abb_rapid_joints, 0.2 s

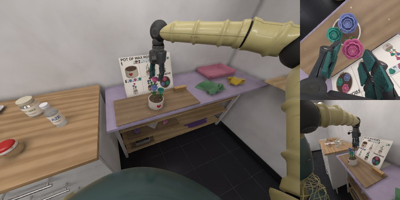R joints 118 16 81 92 118 88 -87, 688 120 222, -2 0 -100, 34 94 0, 48. Torso joints 522. Camera 132 20 527, 72 18 -67, 25 -97 0
MoveAbsJ [118.0,16.2,80.5,92.3,117.7,88.1,-86.9], vmax, fine, tool0;
g_MoveTo 48.3;
Set_torso [521.5];

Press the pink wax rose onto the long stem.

MoveAbsJ [119.4,15.8,81.2,90.8,118.8,90.1,-87.5], vmax, fine, tool0;
g_MoveTo 88.3;
